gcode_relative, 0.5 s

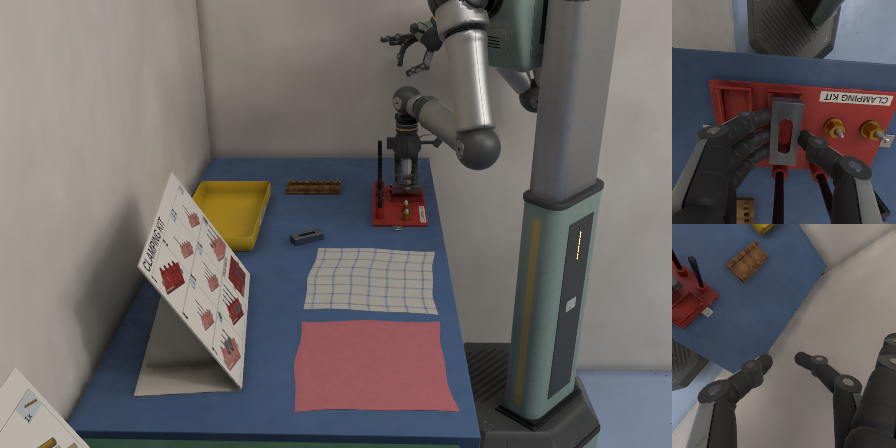R 429 6 1157, 50 33 -80, 86 -6 51, 24, tips 0 -22 145, 23 103 129, 0 20 147, -23 100 131. L 251 192 897, -1 0 -100, -69 72 1, 26, tips 0 23 145, 23 -21 146, 0 -21 146, -23 -21 147. Base. Camera -1028 1637 1699, 66 -61 -43, -68 -73 -2

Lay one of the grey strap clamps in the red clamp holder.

T1 G91 G1 X0.0 Y0.0 Z0.0 A0.0 B0.0 C0.0 S24.6
T2 G91 G1 X1.0 Y-0.3 Z-7.4 A0.0 B0.1 C0.5 S11.8
